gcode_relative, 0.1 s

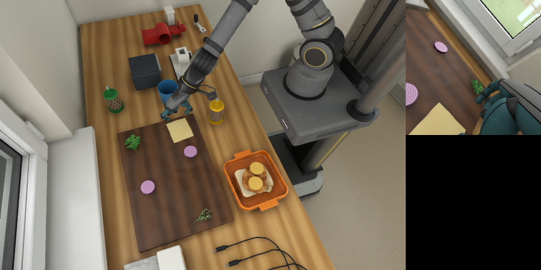R 519 -5 104, -2 1 -100, 99 13 -2, 34, tips 13 8 93, 13 71 94, 5 37 62. Base. Camera 584 506 800, -15 -51 -85, -96 29 0

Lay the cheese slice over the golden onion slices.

G91 G1 X-0.3 Y-0.1 Z-0.1 A-0.1 B-0.1 C0.3 S33.6
